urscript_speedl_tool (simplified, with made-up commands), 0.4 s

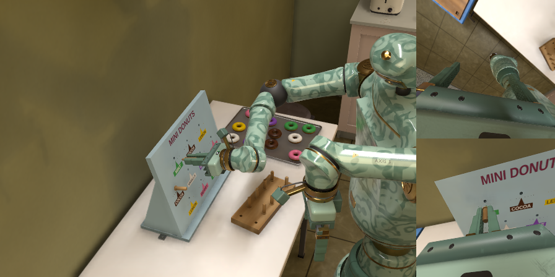R -93 1020 1267, -88 28 38, 40 0 92, 11. L 198 845 781, 0 100 0, -1 0 100, 110. Base. Camera 1279, -2 60 80, 100 4 0

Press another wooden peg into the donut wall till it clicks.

right: speedl(in_tool([0.008, -0.001, 0.025, -0.01, 0.03, 0.00]), a=5)
right: rq_move(255)
left: speedl(in_tool([0.000, 0.000, 0.000, 0.00, 0.00, 0.00]), a=5)
left: rq_move(0)
set_base([0.000, 0.000, 0.000])
